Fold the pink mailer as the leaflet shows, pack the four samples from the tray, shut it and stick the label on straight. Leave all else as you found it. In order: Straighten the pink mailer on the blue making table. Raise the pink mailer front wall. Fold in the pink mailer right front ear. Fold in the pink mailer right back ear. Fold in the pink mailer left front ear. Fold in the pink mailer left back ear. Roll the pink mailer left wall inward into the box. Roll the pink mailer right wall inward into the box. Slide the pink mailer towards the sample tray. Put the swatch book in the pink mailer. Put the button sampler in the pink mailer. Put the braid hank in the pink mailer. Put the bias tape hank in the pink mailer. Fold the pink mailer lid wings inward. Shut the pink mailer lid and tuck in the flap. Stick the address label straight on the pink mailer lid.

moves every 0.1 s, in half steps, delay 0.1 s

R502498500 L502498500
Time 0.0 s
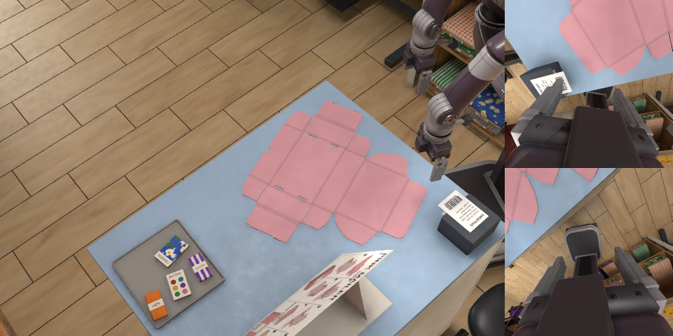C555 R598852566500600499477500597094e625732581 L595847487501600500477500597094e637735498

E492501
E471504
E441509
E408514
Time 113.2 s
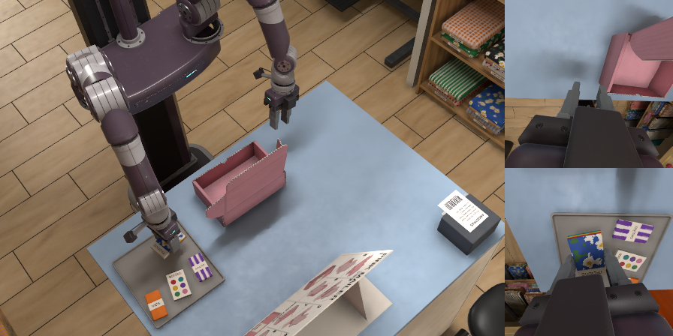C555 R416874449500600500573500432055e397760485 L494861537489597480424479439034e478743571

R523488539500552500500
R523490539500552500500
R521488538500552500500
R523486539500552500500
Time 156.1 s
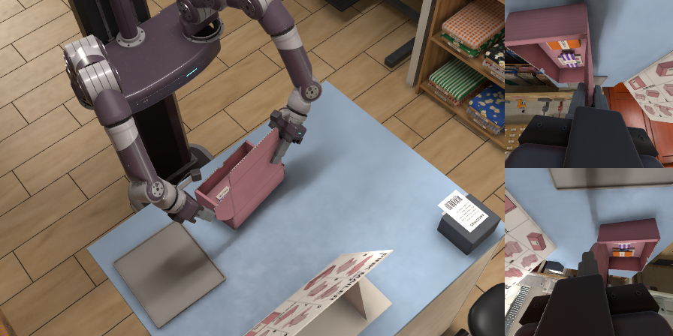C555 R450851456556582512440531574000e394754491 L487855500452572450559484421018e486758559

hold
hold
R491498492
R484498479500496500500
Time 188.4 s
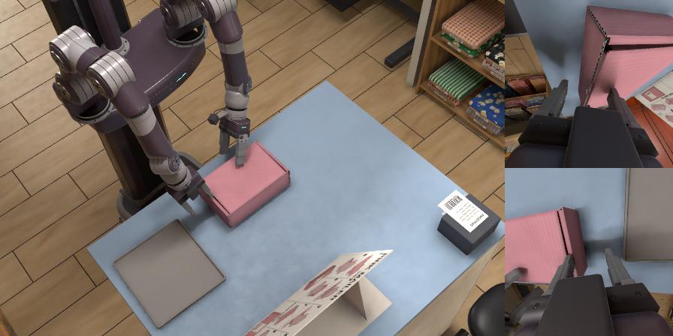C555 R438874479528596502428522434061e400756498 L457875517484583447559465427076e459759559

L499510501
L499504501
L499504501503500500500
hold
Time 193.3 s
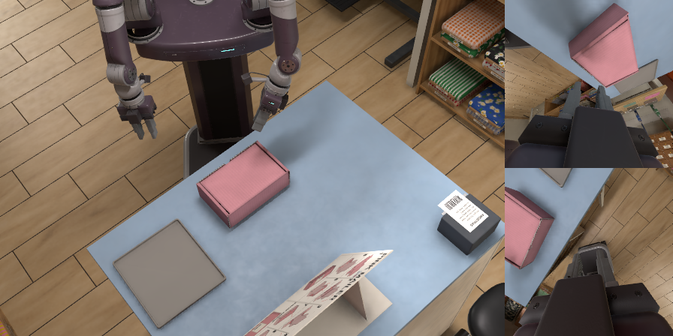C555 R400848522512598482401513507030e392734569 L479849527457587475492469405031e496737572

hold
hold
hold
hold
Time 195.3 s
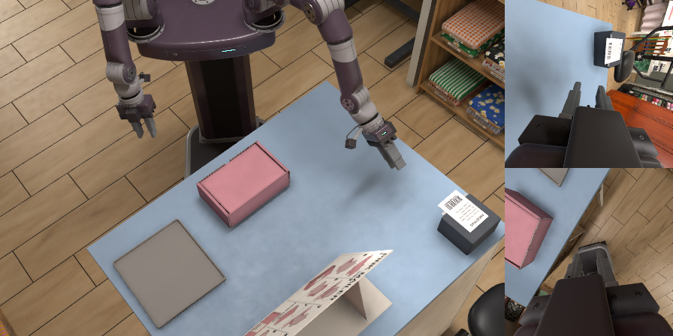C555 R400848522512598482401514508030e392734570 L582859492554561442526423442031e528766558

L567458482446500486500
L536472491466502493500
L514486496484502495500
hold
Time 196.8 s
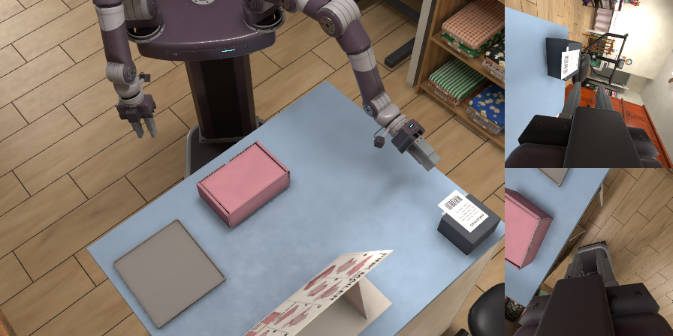C555 R400848522512598482401514508030e392734570 L599850487561528426518404478031e537777560

L527586479
L525580477
L523560477
L519540477
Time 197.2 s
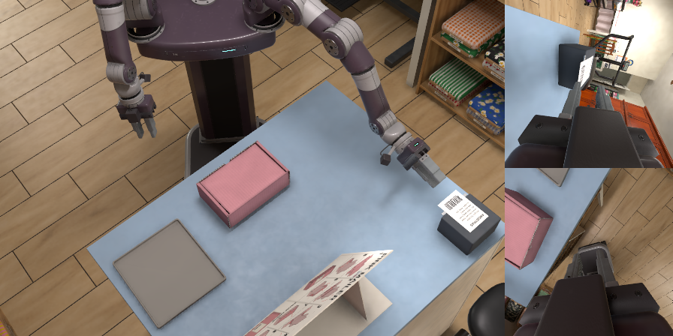C555 R400848522512598482401514508030e392734570 L606868482561528426518404479031e540798557

L519518477
L521506475
L521500473
L519500475
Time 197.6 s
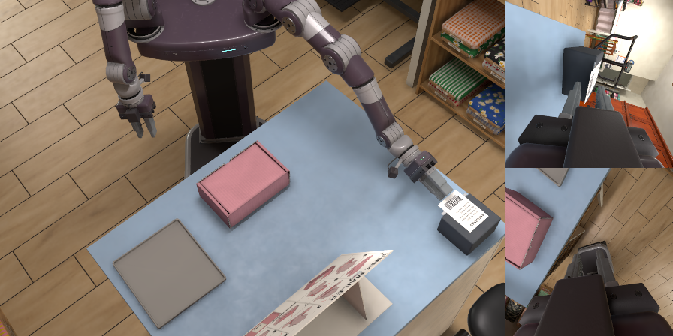C555 R400848522512598482401514508030e392734570 L611874476561528426518404479031e540812558

L510498486
L500496498
hold
hold
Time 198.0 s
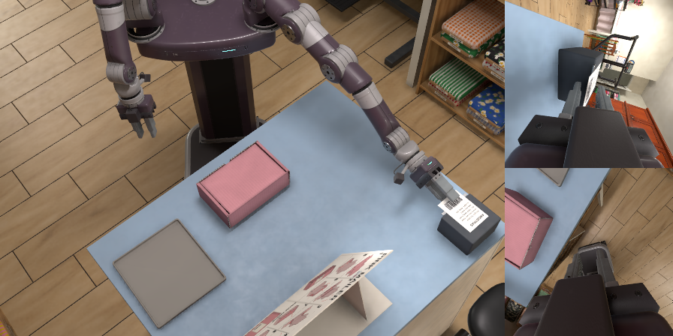C555 R400848522512598482401514508030e392734570 L614874472561528426518404479031e539821558

hold
L498496502498500500469
hold
hold
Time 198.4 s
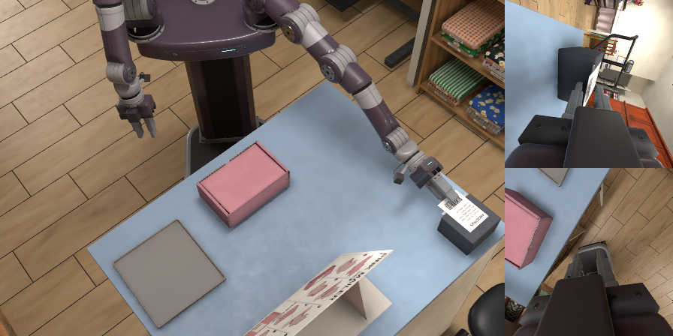C555 R400848522512598482401514508030e392734570 L614874472561527426518404479009e539821558

hold
hold
L498506504502500502500
hold
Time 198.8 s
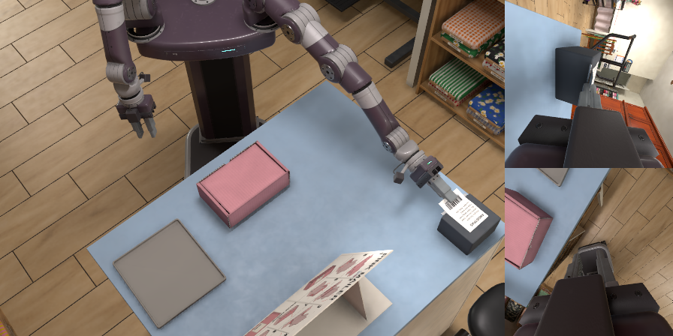C555 R400848522512598482401514508030e392734570 L614873472561526425516403480000e539821558

hold
hold
L496490506
L492474510
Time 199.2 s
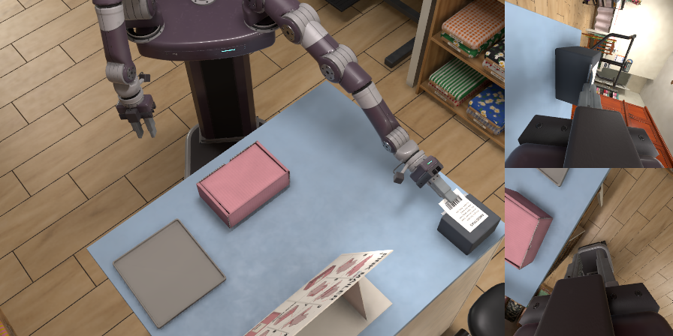C555 R400848522512598482401514508030e392734570 L614873472561526425517403480000e539821559

L485462517
L479452525
L471446535
L464446543
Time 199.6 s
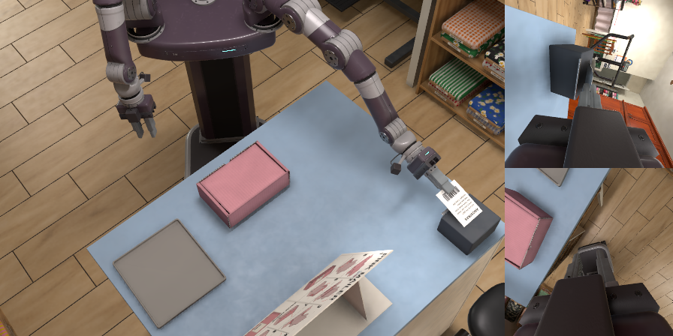C555 R400848523512598482401514508030e392734570 L610865476561527425517404480000e540805557

L462444549
L464448547
L477466529
L492486510
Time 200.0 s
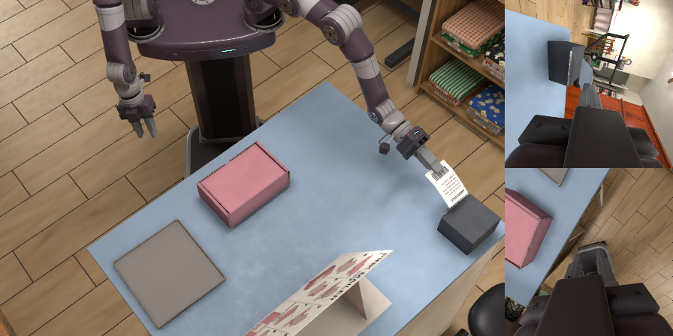C555 R400848523512598482401513508030e392734570 L603854485561527425517404479000e539785559

hold
hold
hold
hold
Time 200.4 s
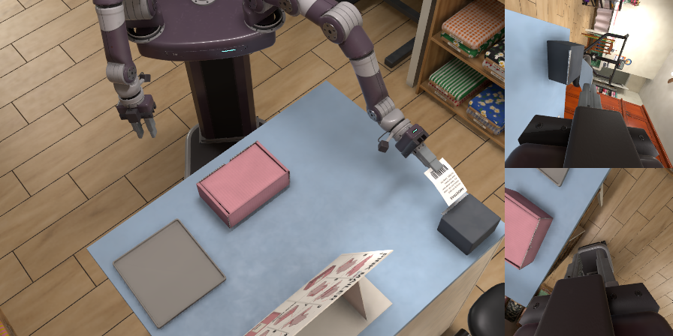C555 R400848522512598482401513508030e392734570 L602854486561527425518404479000e539783560

B500498503
B500492512
B500484524
B501476536
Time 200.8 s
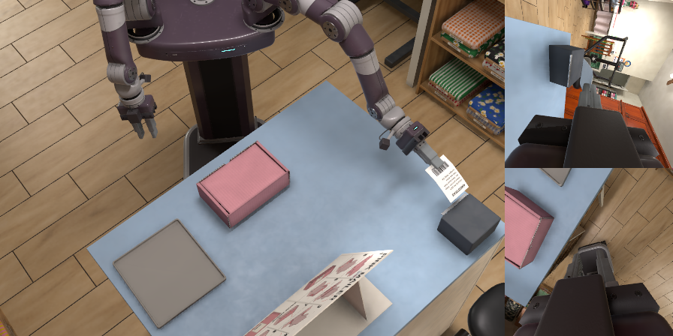C555 R401848521512598482401513506030e392734570 L604854490563527427518404480000e538783561

B501469547
B502462557
B503457565
B503454571
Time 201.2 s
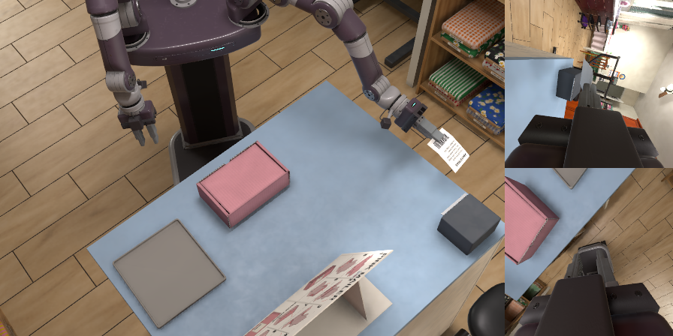C555 R402848515515598484401514491030e387734562 L608854515573527437521404483000e534782574

B503452574
B503451575
B503451574
B503453571
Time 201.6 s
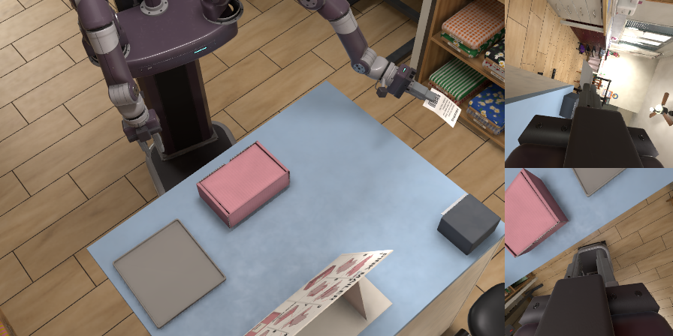C555 R408848507518598488406513469030e382734549 L608854553585527455524404488000e523783593

B503457566
B502462559
B501468549
B501475538
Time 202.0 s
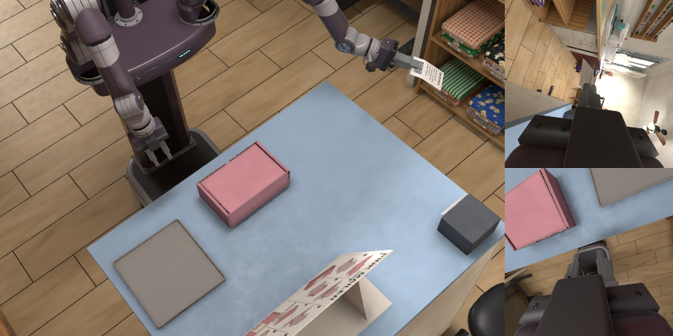C555 R414848500520598492414514451030e381734537 L602854584592527473526404493000e509783608

B500483526
B500491513
hold
hold
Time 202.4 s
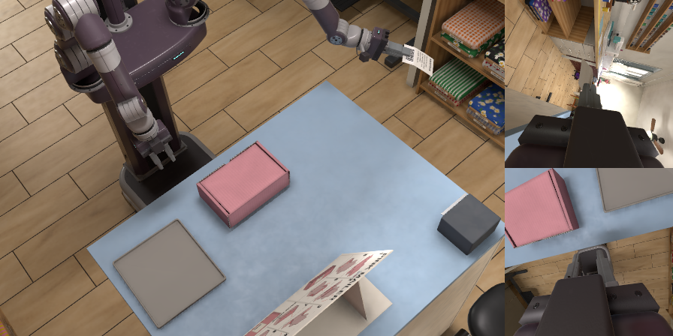C555 R416848498521598493417514446030e381734531 L598854594594527479526404494000e503783613

hold
hold
hold
R508500491500494500500 L458496472500506500500
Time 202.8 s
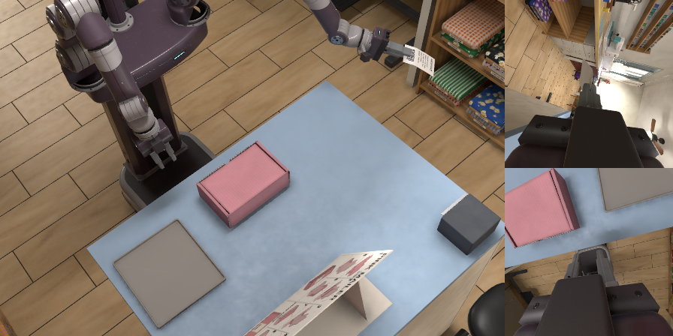C555 R416848498521598493417513446030e381734531 L598854594594527479527404495000e503783613

R521500484497486500500 L422498447500510500500
R525500479496484502500 L408496436501512498500
R525500479496484502500 L408496436501514498500
R525500482497484500500 L408498436500514500500
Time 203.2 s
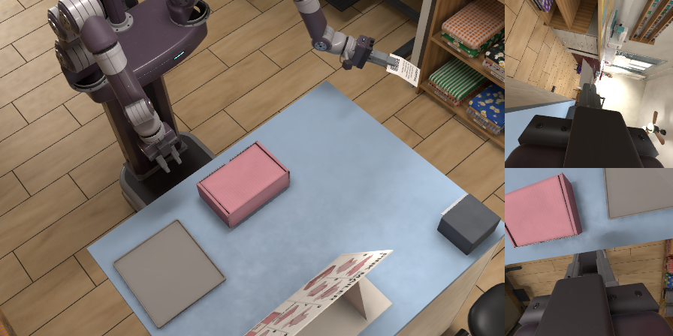C555 R421848495520598493422511438030e383735530 L583854583592527472526404492000e499777608

R525500482497484500500 L408498436500514500500
R524498481497484500500 L408498436498514499500
R524500481494484500500 L409498437498514499500
R525500482494484500500 L408498436500514500500
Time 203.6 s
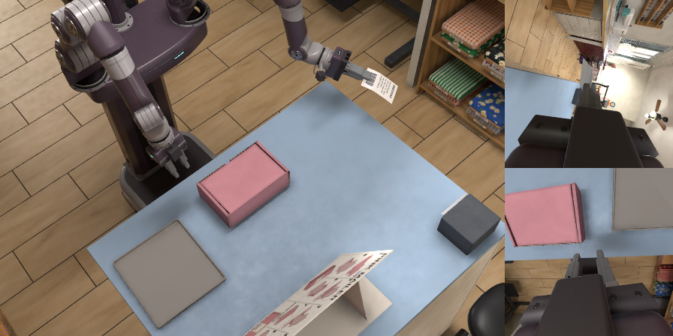C555 R427848491520598493431509429030e386738527 L563854570589527463525404490000e493772600

R525500482497486500500 L408496436500514500500
R524498481497486500500 L408496436498514499500
R524498481497484500500 L405498436498514499500
R525500482496484502500 L406500437500512500500
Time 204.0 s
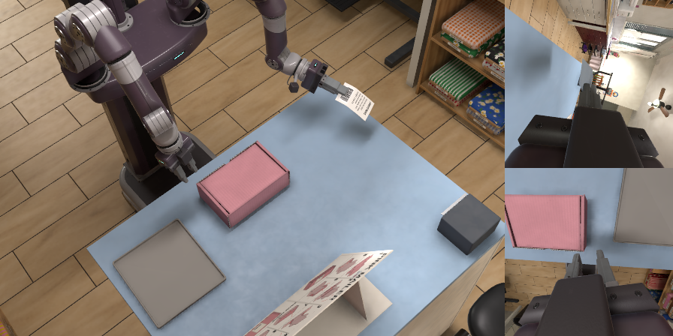C555 R433849487520598493439507421030e390741525 L543854556585527455524404488000e486770590

R525500482494484500500 L406498437501512498500
R525500482496484499500 L406498437501514498500
R525500482497486500500 L405498436498514499500
R527498481496486502500 L406498437498514499500
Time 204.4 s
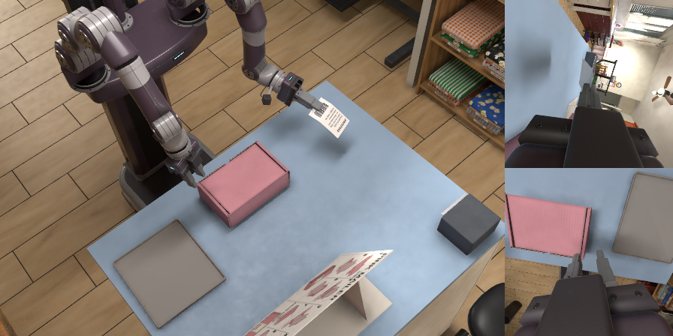C555 R439849482520598493449504414030e393744523 L523854542580528447523404485000e475769578

R525500482496484502500 L406498437500514500500
R525500482497484500500e507512495 L406498437499514502500e435500450
R527498483496484499500e515520489 L406498437500514500500
R526504491497484500500e516520490 L408498439500514500500
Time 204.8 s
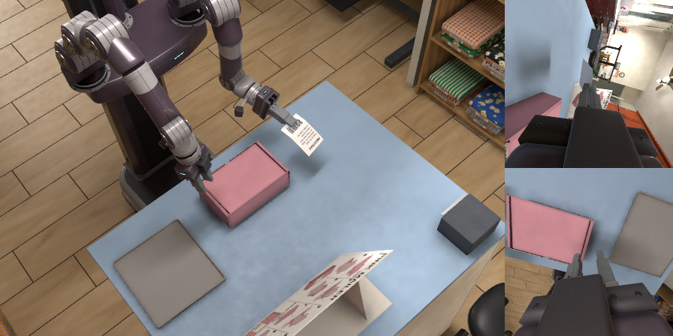C555 R445849478519598493460501408030e396748521 L503854528575528440521404483000e460769567

R526508501498484499500e516518493 L407498440500514500500
R526510509498484496500 L407498440500514500500
R525512513498484496500 L407498440500514500500
R526514516500484497500 L407498440500514500500
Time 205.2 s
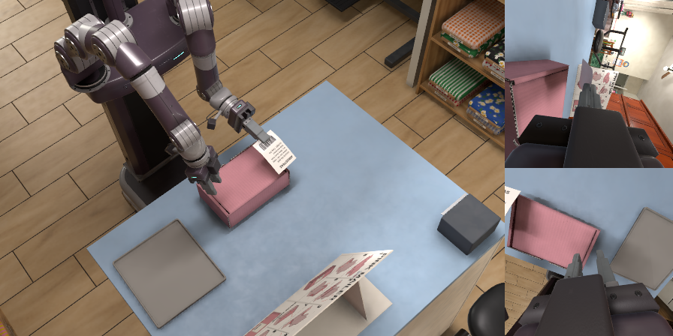C555 R451851478521598494472501404030e400752519 L483854514569527433519404480000e444769559

R527514517500484497500 L408498441499512502500
R526514516500482497500 L414504446499512502500
R524514518500484497500 L426510454500512500500
R526514516498484496500 L454528474
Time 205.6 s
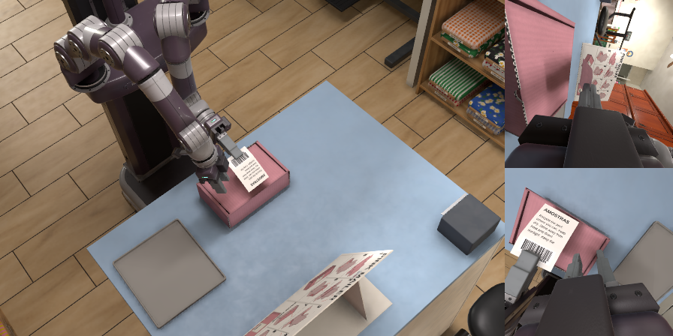C555 R457855482523597497484501401030e403755519 L464854502562527427517404479000e428770556

R526514516498484496500 L484548497
R527514517500484497500 L492548509
R529514522500484497500 L489536509
R527514520500482497500 L490532515
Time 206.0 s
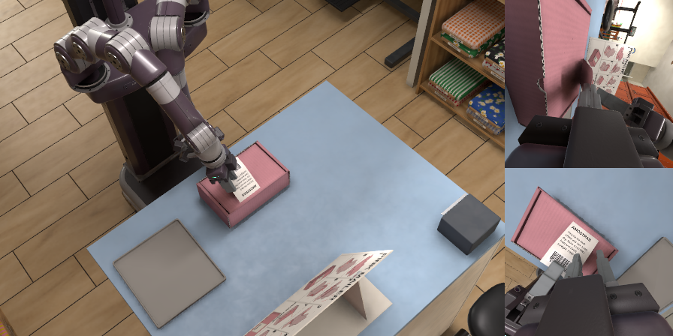C555 R463858485525597500497501400030e406759519 L459864500561527426517404479000e424779553

R526514516500482497500 L492530516
R524514515500484497500 L491524514
R524514515500486497500 L491520514
R515506510500490497500 L494512510
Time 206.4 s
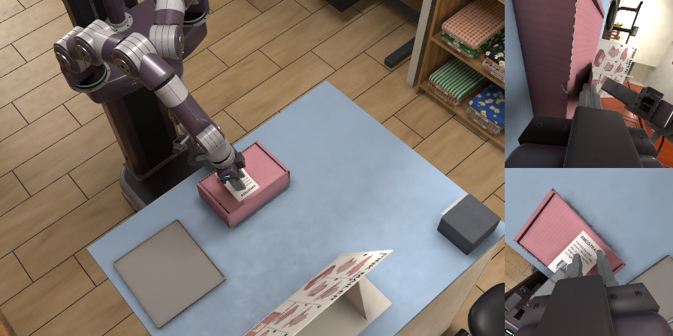C555 R468862488527596503510500400030e410763520 L457870503561527426517404479000e422785552

hold
hold
hold
R500498503
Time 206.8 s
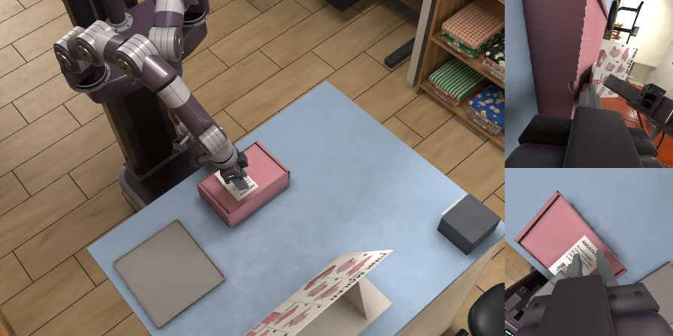C555 R470863489528596504513500401030e411764520 L456871504561527426517404479000e421787552

hold
L503498503
R500498503
hold
hold
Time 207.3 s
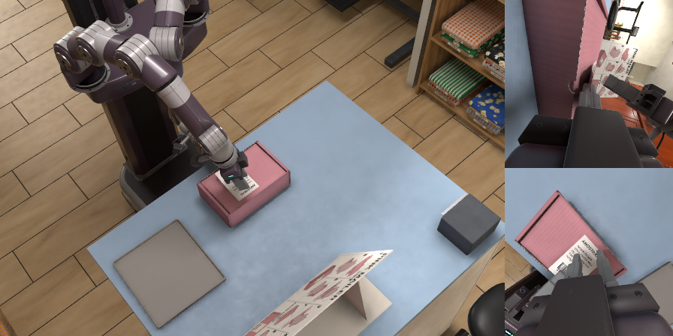C555 R470863489528596504513500401030e411764520 L457871504561527425517404479000e421787552

hold
R500524503 L502498504
R502546504499502502500
R502540504
R500522503
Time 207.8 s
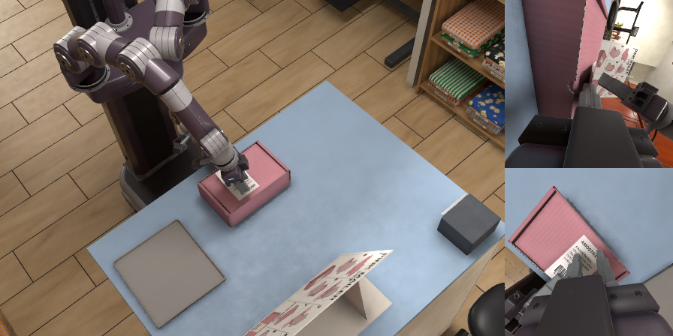C555 R470868489527596503512500401030e412768519 L457871504561527425517404479000e422787552

R499514502
R497510503
R497508503
L500498503499500502500
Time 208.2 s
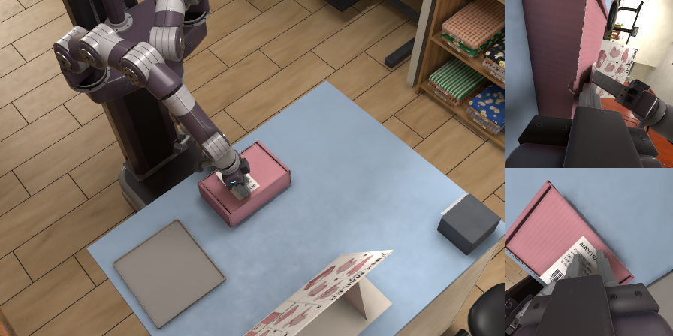C555 R470871489527596503512500401030e413770519 L457871504561527426517404478000e422787552

hold
R499506502
hold
L500492503
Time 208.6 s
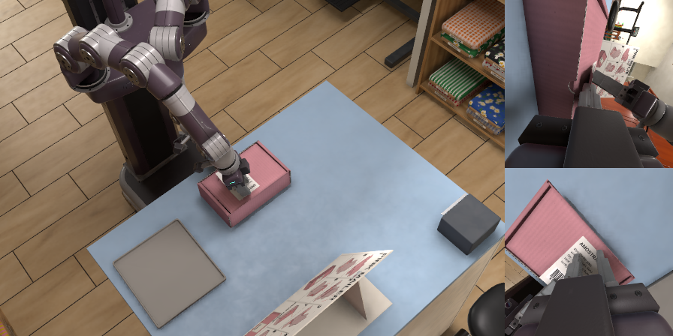C555 R470871489527596503512500401030e413771519 L457871504561528425517404478000e422787552

L500488503500500500516
L500488503
L496490505500502500500
L483494517500510500500
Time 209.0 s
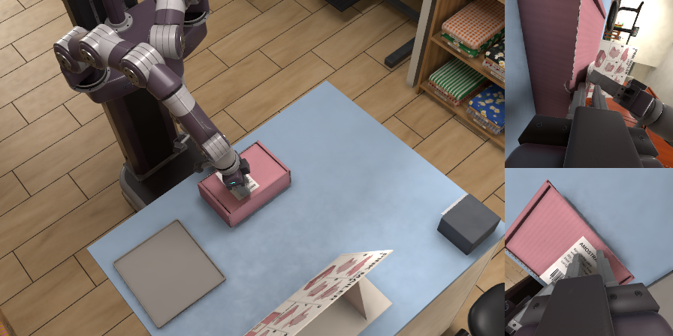C555 R470872489527596503512500401029e413771519 L458870504561528426517404478016e422785552

L470496527499520502500
L465500533499524502500
L466504531498526499500
L468514528500530497500
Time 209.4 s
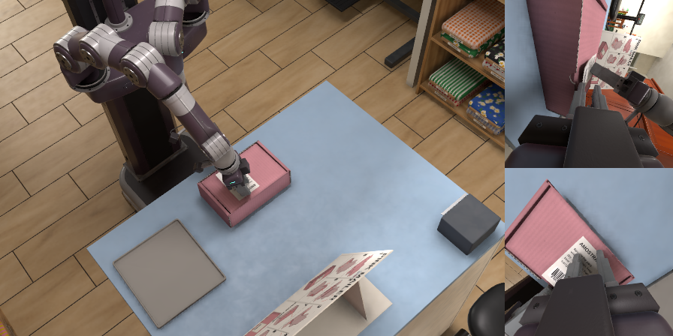C555 R470872489527596503512499401029e413771519 L452869509551528419515404476016e422784554

L474524522500530500500
L483538514500522500500
L492544506500512500500
L498538499500506500500
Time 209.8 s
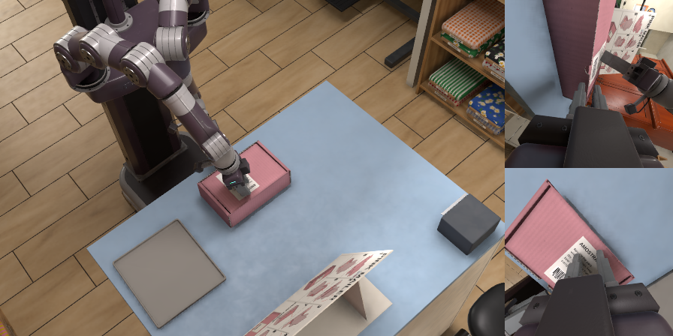C555 R470872489527596503512499401029e413771519 L446874513535528410510404474016e426791554

L503530497500504500500
L505520494
L506510492500502500500
hold
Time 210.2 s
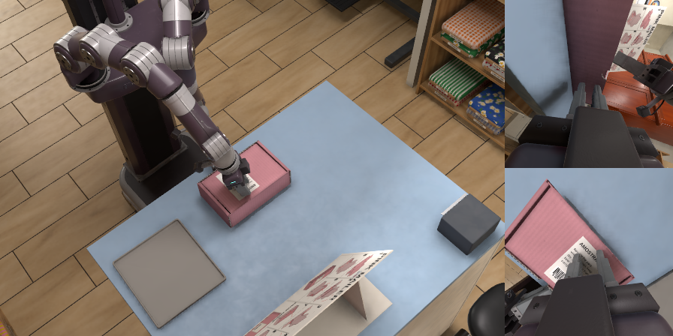C555 R470872489527596503512499401029e413771519 L447881512532528409509404474016e428798553

L502500501
hold
hold
R496506505
R490506515
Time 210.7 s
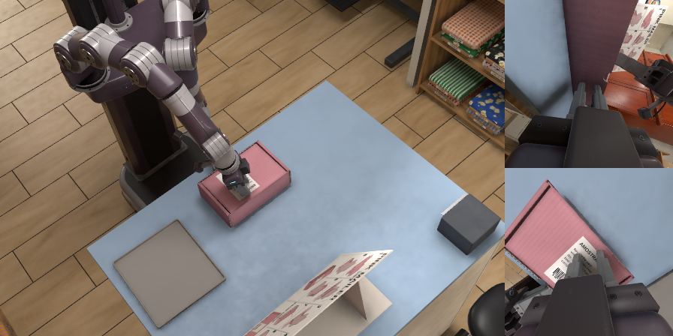C555 R470872489527596502512499401029e413771519 L447882512531528409509404474016e429798553

R480506527
R473506535 L499498502
R472508537
R472508537
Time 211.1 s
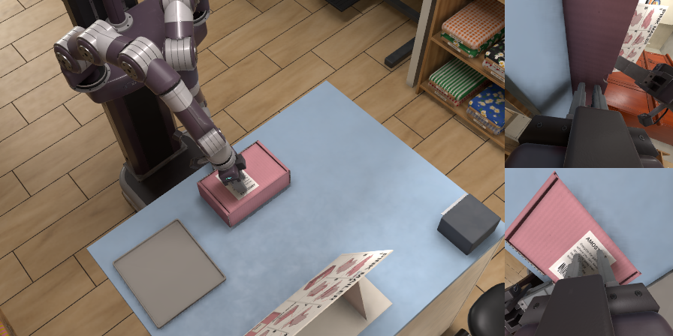C555 R467872493528596502512499401030e412767520 L447882512531528409509404474016e429798553

R474510538
R474510538
R472510537
R472510537
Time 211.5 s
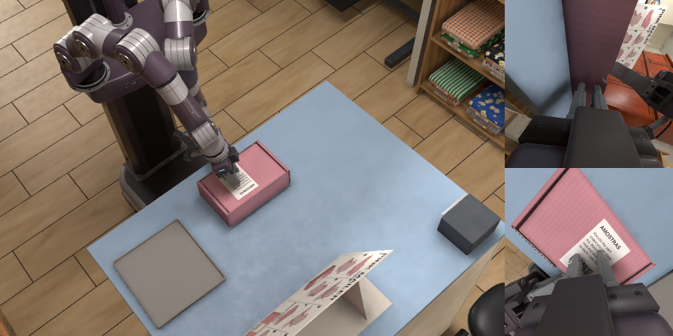C555 R462872500528596501512498401030e411763523 L447882512531528409509404474016e429798553

R473510535
R479510525
hold
hold
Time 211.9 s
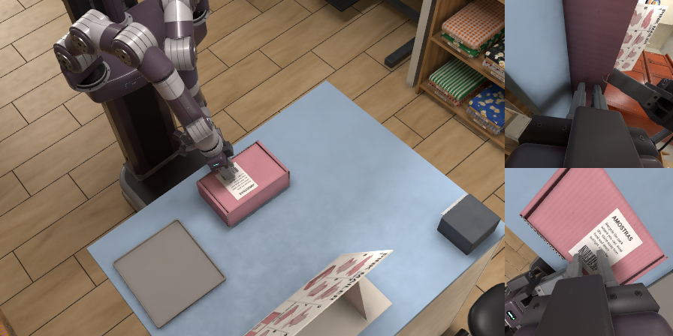C555 R459872504528596501512498401030e410761526 L447882512531528409509404474016e429798553

hold
R495490506504500501530 L499492510500500500540
R492472504504500501540 L504484527499498502540
R482456487502504501529 L531470547499492502540
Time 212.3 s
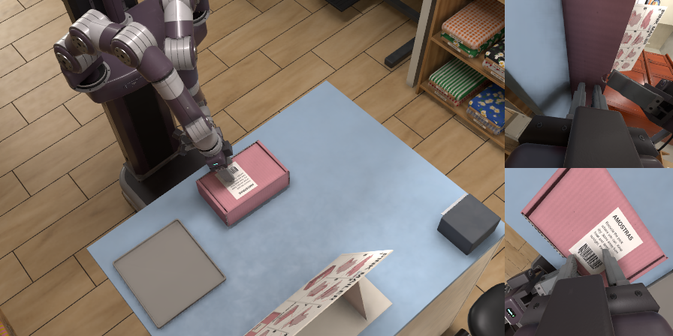C555 R458871505528596503512500401066e409760526 L447881514531528409509404474031e429798553

R467452475502510501500e484480500 L561460564500488500513e556472505
R443458462502512504500 L588454579500480500500
R446452452500516500500 L583452572500482500521
R446454449500516500500 L580452570498482499500
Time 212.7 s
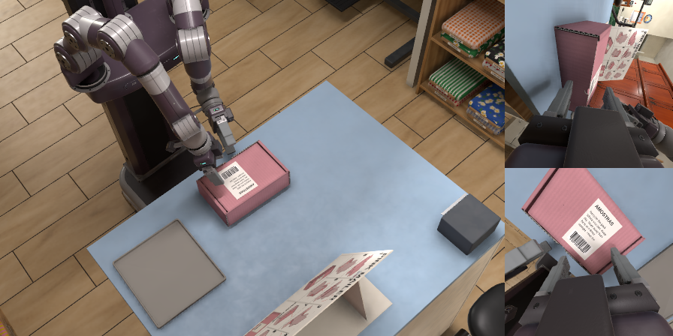C555 R450861498528596502504501400080e402753525 L460872527539528412512404474075e439792555

R445454451500516503500 L577450570498484499500
R443454452500518503500 L578444563498486499500
R443454452502518501500 L580436554498486499500
R445454451502518501500 L580432551500486500500
